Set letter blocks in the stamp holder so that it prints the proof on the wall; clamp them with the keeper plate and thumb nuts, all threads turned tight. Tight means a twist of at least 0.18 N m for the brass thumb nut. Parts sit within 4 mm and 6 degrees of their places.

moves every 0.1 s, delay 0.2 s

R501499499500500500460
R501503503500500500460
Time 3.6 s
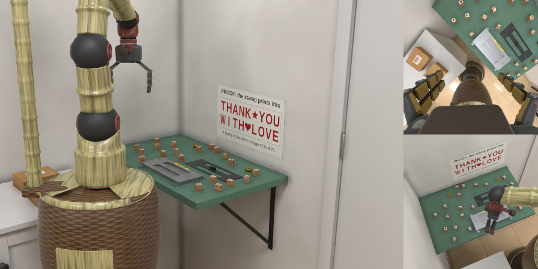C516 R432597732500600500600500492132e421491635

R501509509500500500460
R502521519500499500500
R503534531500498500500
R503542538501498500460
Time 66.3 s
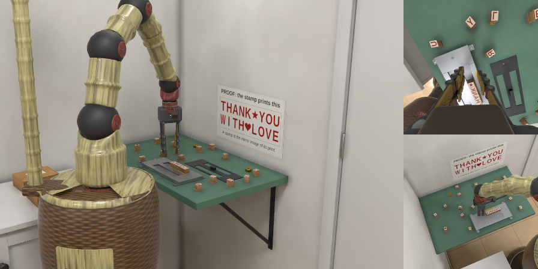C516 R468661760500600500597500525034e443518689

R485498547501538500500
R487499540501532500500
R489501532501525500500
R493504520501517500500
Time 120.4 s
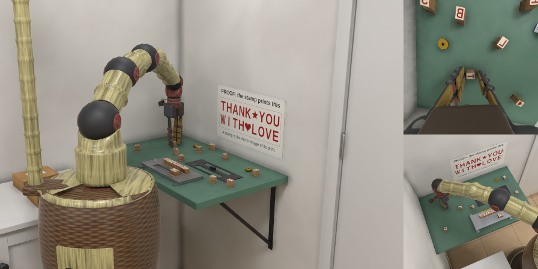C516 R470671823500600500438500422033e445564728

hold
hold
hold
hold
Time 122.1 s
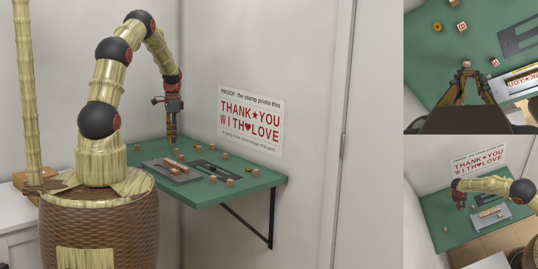C516 R470659789500600502535502406021e444530705

R500498434499444500500
R500498435499444500500
R501498435499443500500
R501498436499444500500
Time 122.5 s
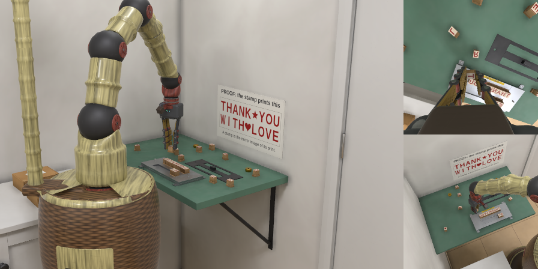C516 R470659762500600501592501461021e443518689

R500499444499451500500
R500500455499461499500
R500502470498474499500
R500504483499485500500
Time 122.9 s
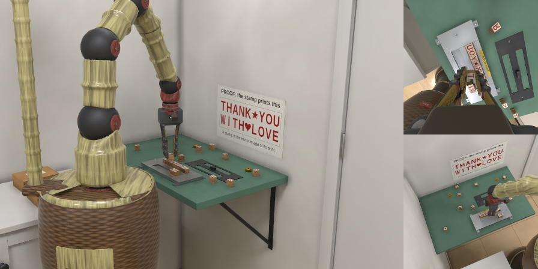C516 R469659736499600501593500536021e442510674

R500505493499493500500
R500505497
R500502499
R500500499
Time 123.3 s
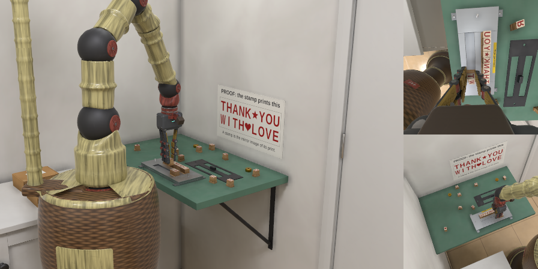C516 R469661728500600500581500559021e441509670

R500499499
hold
hold
R500505499
R500511499
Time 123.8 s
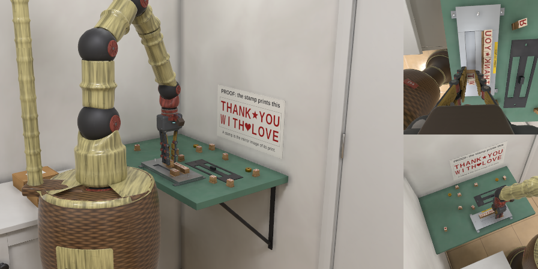C516 R470662728500600500581500559021e442510671

R500514498
R501512498
R501509497
R501507498
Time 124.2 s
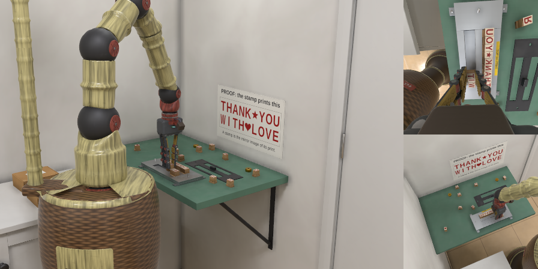C516 R470666728500600499581500559021e443512674

R501504499
R500503498
hold
hold
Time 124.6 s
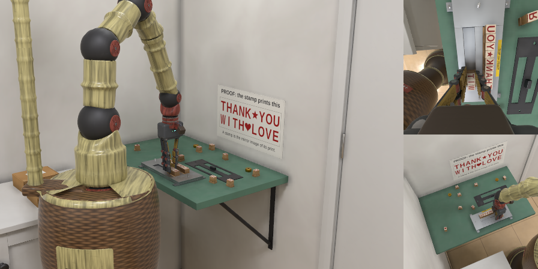C516 R470670727500600500581500559021e444514675

R499499499500500500513
hold
hold
hold
hold
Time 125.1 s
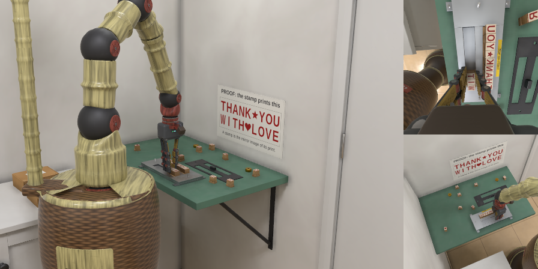C516 R470670727500600500581500559021e444514676

hold
hold
hold
R500489499
R501480499500501500500
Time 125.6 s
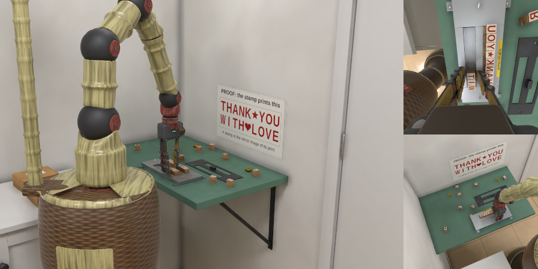C516 R470670727500600500581500559034e444514676

R508477496500506500500
R517482490500514500500
R534488483500526500500
R548493478500536500500
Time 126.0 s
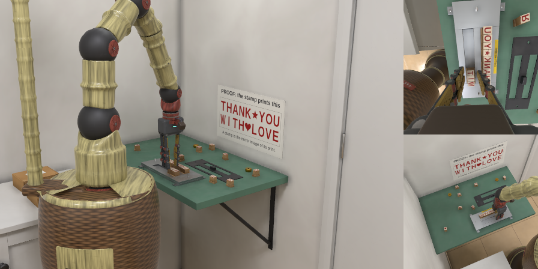C516 R471664727500600500582500557034e443511672

R555498475500541500500
R555499474499542500500
R554499474499542500500
R554499474499542499500
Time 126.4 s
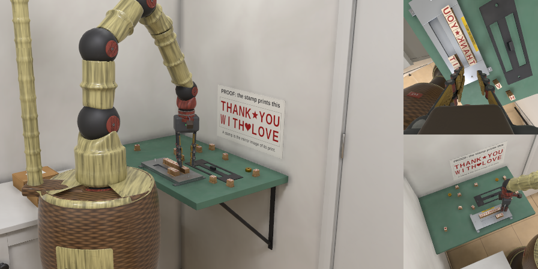C516 R486661720499600501598500522034e450510667

R554499474499542498500
R553499475499541499500
R546499479499535499500
R536501483499528499500
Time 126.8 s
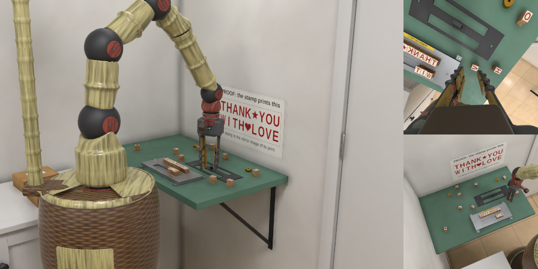C516 R508661710499600501593501463034e461513663

R522505488499518499500
R512508493500510498500
R504509497500504498500
R501507499
